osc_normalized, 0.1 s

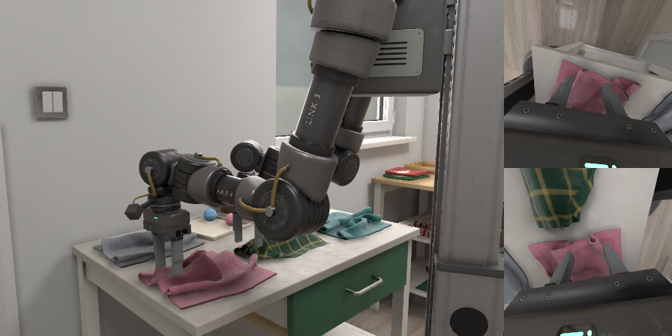R 356 -45 76, -1 0 -100, -94 34 1, 54. L 462 158 72, -4 2 -100, 89 -45 -4, 54. Base. Camera 14 900 410, 33 -93 -15, -94 -33 0

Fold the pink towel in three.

[-0.002, 0.020, -0.022, 0.013, 0.025, -0.038, 0.02, -0.007, -0.016, -0.015, 0.007, 0.020, -0.001, 0.02, 0.000, 0.000, 0.000]
